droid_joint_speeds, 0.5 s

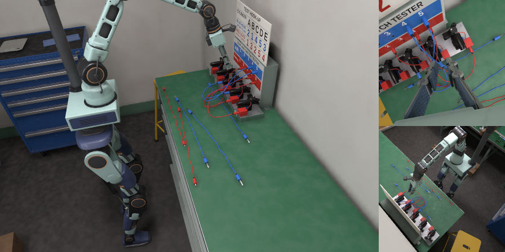R joints -18 29 -18 89 5 43 13, 652 23 1115, 34 -7 -94, -21 -98 0, 21. Torso joints 429. Base. Camera 218 -1159 1772, 14 76 -64, 97 -23 -6

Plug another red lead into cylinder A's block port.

[0.05, -0.18, -0.27, 0.57, -0.05, -0.31, 0.35, 0.85, 0.000, 0.000, 0.000, 0.000]
